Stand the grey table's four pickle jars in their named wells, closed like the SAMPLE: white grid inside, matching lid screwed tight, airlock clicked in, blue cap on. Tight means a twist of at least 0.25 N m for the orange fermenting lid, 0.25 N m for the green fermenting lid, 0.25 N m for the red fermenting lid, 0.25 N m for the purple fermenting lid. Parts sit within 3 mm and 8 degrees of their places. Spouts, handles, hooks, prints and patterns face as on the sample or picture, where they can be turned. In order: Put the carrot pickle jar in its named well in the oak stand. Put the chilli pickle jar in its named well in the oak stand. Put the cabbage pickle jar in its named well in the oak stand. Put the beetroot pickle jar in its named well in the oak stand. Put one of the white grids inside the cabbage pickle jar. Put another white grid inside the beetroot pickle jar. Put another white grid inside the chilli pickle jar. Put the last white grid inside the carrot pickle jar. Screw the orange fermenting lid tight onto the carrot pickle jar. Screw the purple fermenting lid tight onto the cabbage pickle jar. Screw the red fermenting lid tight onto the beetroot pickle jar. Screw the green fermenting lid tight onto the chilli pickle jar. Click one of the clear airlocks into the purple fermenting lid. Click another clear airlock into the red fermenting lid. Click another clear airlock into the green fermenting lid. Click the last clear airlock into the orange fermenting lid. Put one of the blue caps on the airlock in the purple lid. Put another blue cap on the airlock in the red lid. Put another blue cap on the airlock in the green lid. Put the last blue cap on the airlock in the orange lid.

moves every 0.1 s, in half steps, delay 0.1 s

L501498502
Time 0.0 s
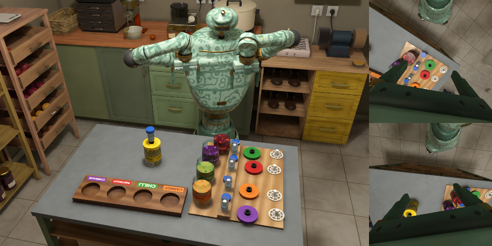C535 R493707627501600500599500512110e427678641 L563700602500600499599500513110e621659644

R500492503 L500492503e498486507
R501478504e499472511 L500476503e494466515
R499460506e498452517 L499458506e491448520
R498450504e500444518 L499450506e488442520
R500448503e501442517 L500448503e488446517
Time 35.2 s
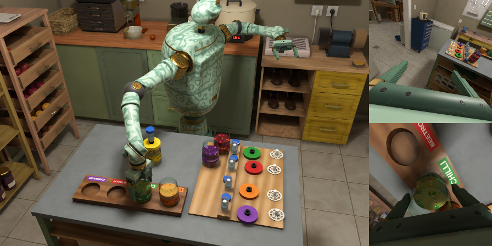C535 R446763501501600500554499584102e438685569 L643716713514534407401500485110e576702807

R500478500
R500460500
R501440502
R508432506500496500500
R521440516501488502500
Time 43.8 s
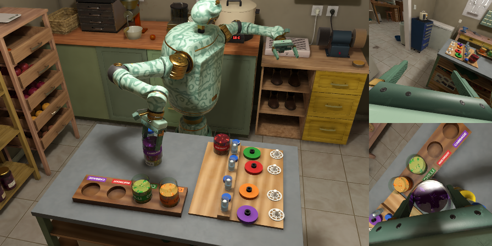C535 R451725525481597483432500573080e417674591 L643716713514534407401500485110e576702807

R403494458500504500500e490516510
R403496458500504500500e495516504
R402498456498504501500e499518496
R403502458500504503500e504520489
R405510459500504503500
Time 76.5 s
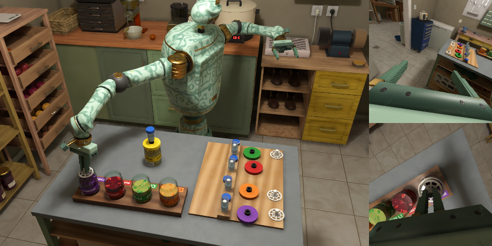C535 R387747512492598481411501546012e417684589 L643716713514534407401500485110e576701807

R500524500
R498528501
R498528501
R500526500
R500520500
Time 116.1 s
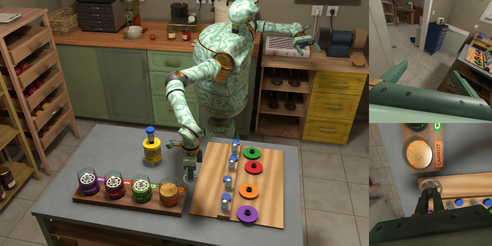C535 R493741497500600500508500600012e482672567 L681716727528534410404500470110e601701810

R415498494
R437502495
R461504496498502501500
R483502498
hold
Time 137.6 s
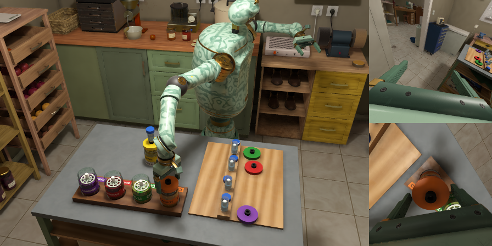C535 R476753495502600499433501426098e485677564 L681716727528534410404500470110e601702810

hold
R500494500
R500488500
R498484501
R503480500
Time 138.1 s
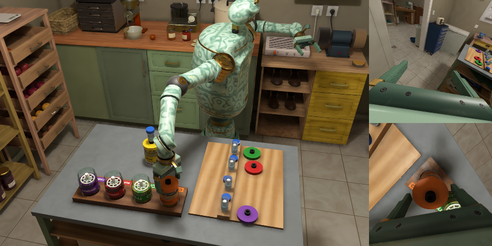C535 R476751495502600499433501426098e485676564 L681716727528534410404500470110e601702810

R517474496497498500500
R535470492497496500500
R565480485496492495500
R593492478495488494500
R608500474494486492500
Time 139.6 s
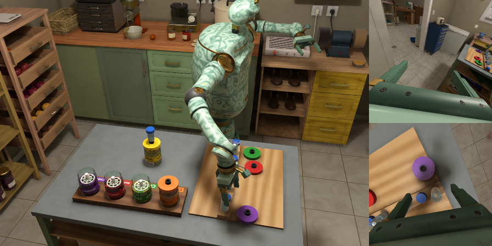C535 R543756479520598491457500410098e507687550 L681716727528534410404500470110e601701810

R567562484495490494500
R546546490496492495500
R529528494
R512512498499498498500
hold
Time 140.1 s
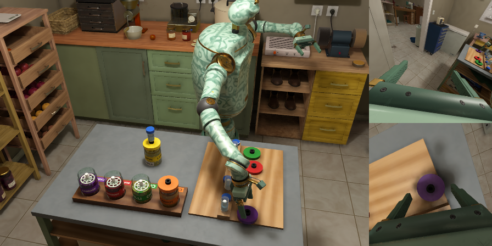C535 R555767477524597490463500407098e517695548 L681716727528534410404500470110e601701810

hold
hold
R500500500
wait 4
R502510499
R502524499500500497500
R502538499
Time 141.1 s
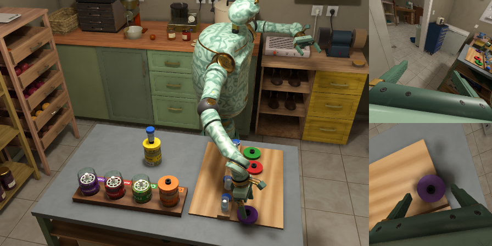C535 R555768477524596490463500407098e518696548 L681716727528534410404500470110e601701810

R502544499
R502534499
R500520500
R500508500
hold
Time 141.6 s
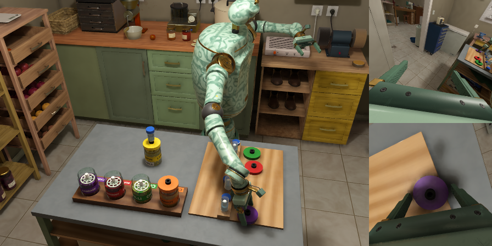C535 R556776476525596490463500407098e522701548 L681716727528534410404500470110e601701810

R500500500
R498500501502500499460
R498500501502500499460
R500500500500500500460
R500500500500500500490
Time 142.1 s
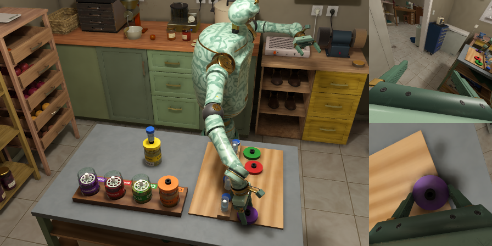C535 R555777476526596490463501407082e522701548 L681716727528534410404500470110e601701810

R500500500500500500490
R500500500500500500490
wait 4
R500492500
R500484500
R500476500
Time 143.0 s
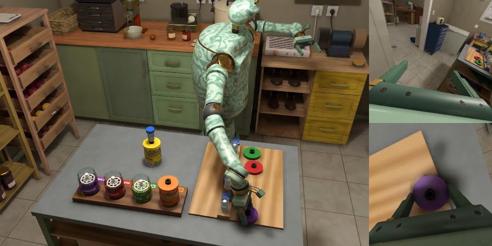C535 R556776476526596490463501407082e522701548 L681716727528534410404500470110e601702810

R497470500
R491452502500502500500
R485434504500504500500
R475416505500506500500
R468406505500508500500
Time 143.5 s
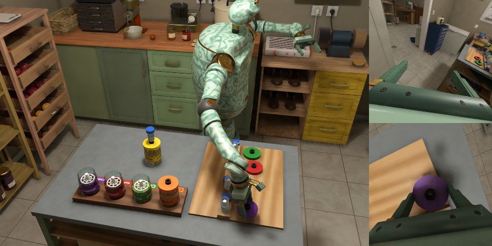C535 R553764477525596490461500408082e513692548 L681716727528534410404500470110e601702810

R461402509500510500500
R455406511500510500500
R440416513500510500500e445464524
R427430515500510500500
R414450518503512500500
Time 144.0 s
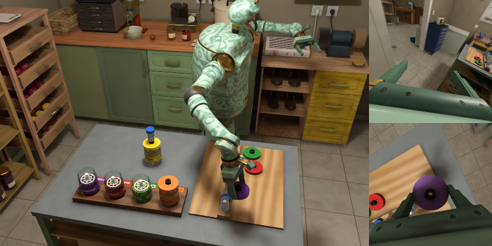C535 R541740479524596486453499412082e499680554 L681716727528534410404500470110e601702810

R403466520503512500500
R400480520500510500500
R398490521500510500500
R397496522501510502500
R397500522501508502500e459494536
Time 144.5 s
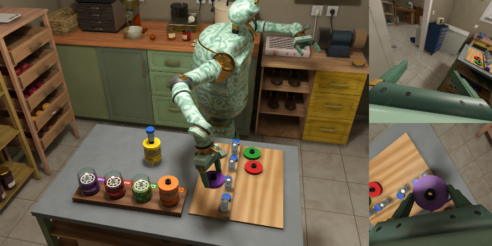C535 R515734485523596485444500417082e486672564 L681716727528534410404500470110e601702810

R397500522501508502500e461502534
R395502524501510502500
R397502522501510502500
R400504523500510500500
R406504520500510500500
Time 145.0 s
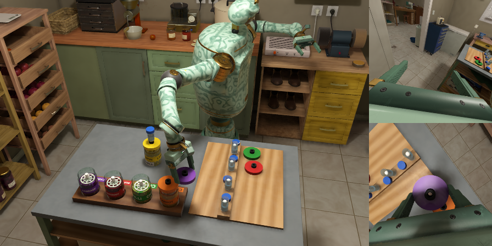C535 R488735491521596484437500422082e477673572 L681716727528534410404500470110e601701810

R411504518501508502500
R435502515501506502500
R461502509
R483500504
hold
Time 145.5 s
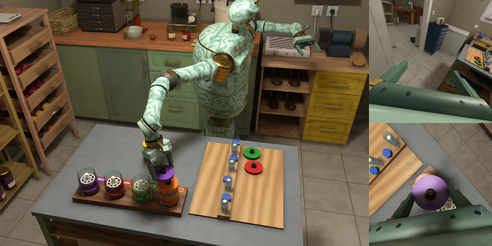C535 R470736495520597483433500426082e475675574 L681716727528534410404500470110e601701810

hold
hold
B495499500
B486497500
R496500501 B475495500
B465494500
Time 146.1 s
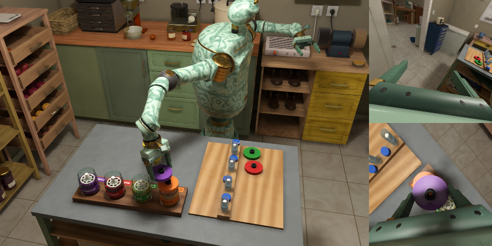C535 R468736495519597483433500425082e469675575 L678717728528534410404499470110e596701811

B456492500
B449491500
B444490500
B438489500
B435488500
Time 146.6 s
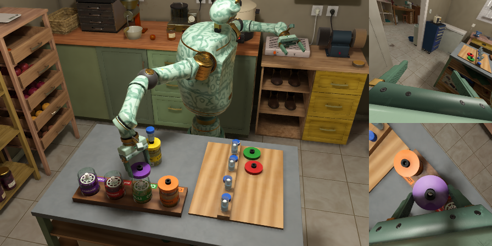C535 R442736501519597483433500426082e442675582 L652716733528534410404500470110e569701817

B434488500
B435488500
B438488500
B440489500
B446490500
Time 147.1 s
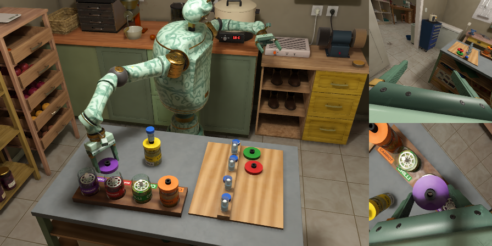C535 R404736509520597483433500426082e409675589 L615716742528534410404500470110e535701824

B454492500
B462493500
B472495500
B482496500
B492498500
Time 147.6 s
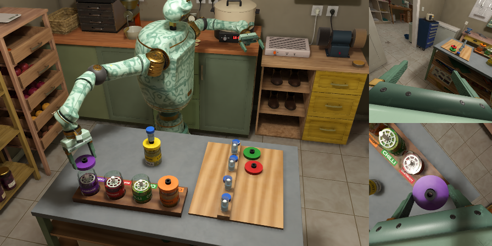C535 R386736513520597483433500426082e391675593 L597716746528534410405500470110e517701828

hold
hold
hold
hold
hold
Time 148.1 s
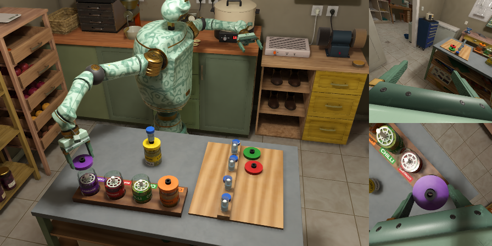C535 R386736513519597483433500425082e390675593 L597716746528534410404500470110e516701828

hold
hold
hold
hold
R496512501
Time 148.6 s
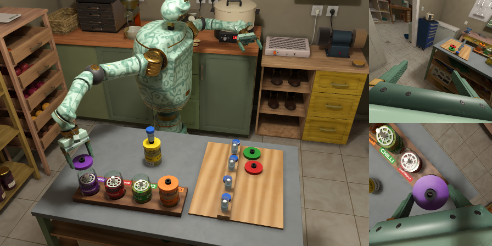C535 R386736513519597483433500426082e390675593 L596716746528534410404500470110e516701828

R493522504
R493528504
R494528502
R497518503
hold
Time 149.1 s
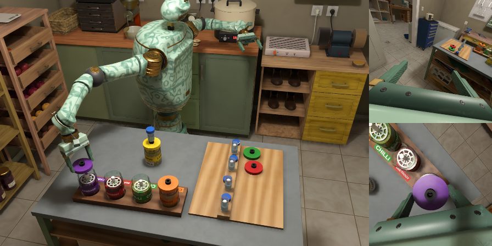C535 R385742514520597483433500426082e390678593 L596716746528534410404500470110e516701828

hold
hold
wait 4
R506508495499500498500
R514518491
R515524490499500498500
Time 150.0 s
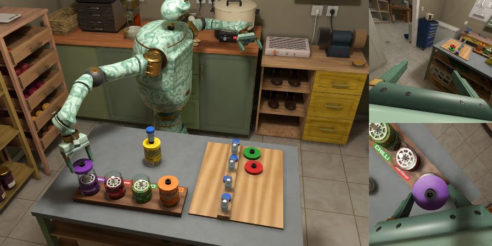C535 R385743513520596483433500426082e390679592 L596716746528534410404500470110e516701828

R511522494
R506520498
R502520499
R500518500
R500516500
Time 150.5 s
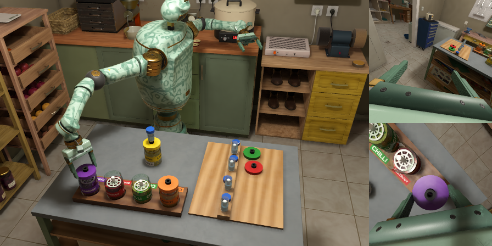C535 R387749512520596482433501426082e391682591 L596716746528534410404500470110e516701828

R500512500499498498500
hold
hold
hold
R500504500500500500514
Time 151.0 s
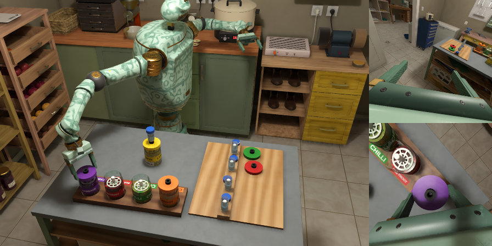C535 R387751512521596482434501425082e391683591 L596716746528534410404500470110e516701828

hold
hold
hold
R500498500500500503500
R500500500506500508500
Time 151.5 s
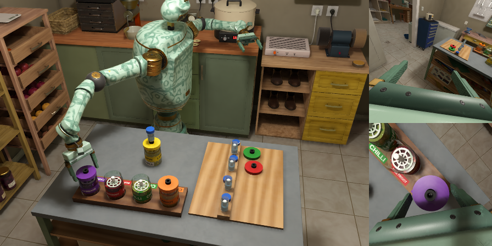C535 R387751512521596482434500425096e391683591 L596716746528534410404500470110e516701828

R498500501511500514500
R500500500515500519500
R498498501516500520500
R500498500518500519500
R500500500515496516500
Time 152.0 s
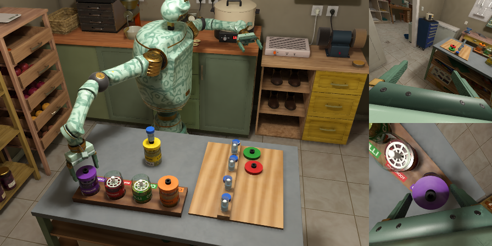C535 R387751512506600495434500425096e398681584 L596716746528534410404500470110e516701828

R500500500509476511500
R498500501501454504500
R498498501500430500500
R498498501500414500500
R502500499500406500500
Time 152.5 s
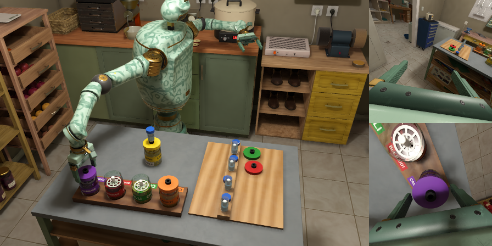C535 R387751512502600499484499401096e399682583 L596716746528534410404500470110e516701828

R500500500500404500500
R500500500500402500500
R498498501501404502500
R500500500501404502500
R500500500500406500500
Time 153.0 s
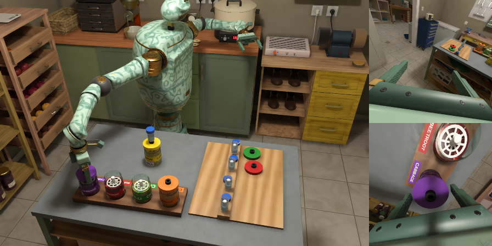C535 R387751512501600499566499425096e398685583 L596716746528534410404500470110e516701828

R500500500500406500500
R500498500500406500500
R500500500500420500500
R500500500500438500500
R500500500500464500500
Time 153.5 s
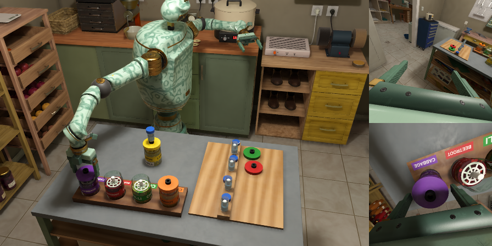C535 R387751512502600499598498483096e398688584 L596716746528534410404500470110e516701828

hold
hold
R500498500500502500460
R500498500500500500460
R500500500500500500460
